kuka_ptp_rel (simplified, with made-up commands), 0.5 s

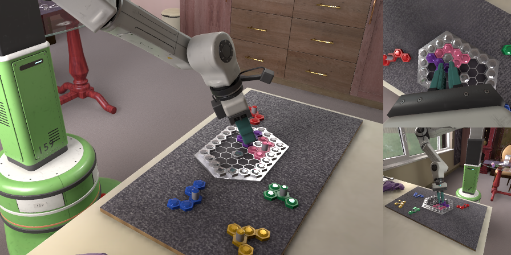R joints 60 78 -137 115 33 -37 -132, 773 -10 47, 31 25 -92, 62 -78 0, 13. Torso joints 581. Base. Camera 1069 -722 524, -46 72 -52, 84 54 0

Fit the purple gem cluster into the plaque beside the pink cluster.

PTP_REL {A1 -0.10, A2 -0.27, A3 -0.14, A4 -0.35, A5 -0.22, A6 0.13, A7 0.07}
GRIP(0.0)
SET_torso({t1 -0.9})
